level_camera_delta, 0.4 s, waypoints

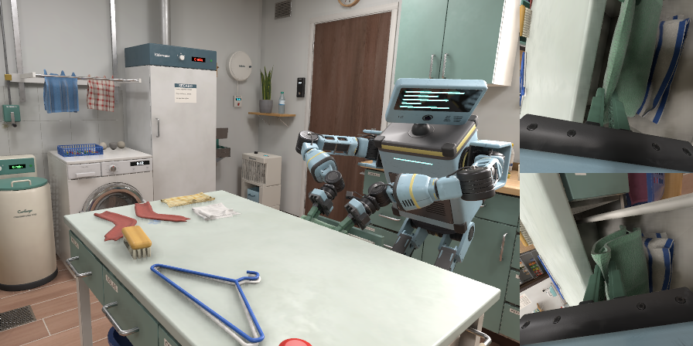R 204 465 1391, -55 67 -51, 50 75 44, 8. L 298 464 1278, -74 63 -24, 51 75 42, 8. Base. Camera 1300, 1 20 98, 100 -3 0

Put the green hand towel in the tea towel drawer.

R510511509509501488492 L511511508510500488492 B500500500
